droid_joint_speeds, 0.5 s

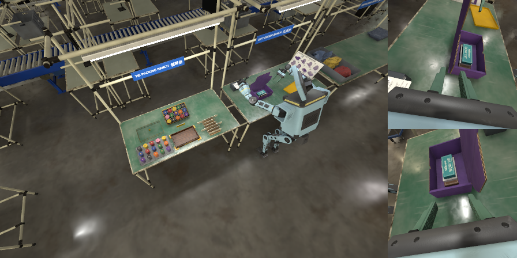R joints 95 36 -53 64 106 -91 -67, 608 -211 972, -8 68 -73, 100 6 -6, 69. L joints 101 28 -52 44 108 -91 -75, 666 211 1007, 0 -77 -63, -100 -1 2, 30. Torso joints 417. Base. Camera -491 1517 2548, 48 -19 -85, -43 -90 -4

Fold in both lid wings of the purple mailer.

[0.34, -0.45, 0.07, -1.11, -0.03, -0.12, -0.49, 0.37, 0.00, 0.00, 0.00, 0.00, 0.00, 0.00, 0.00, 0.73, 0.000, 0.000, 0.000, 0.000]
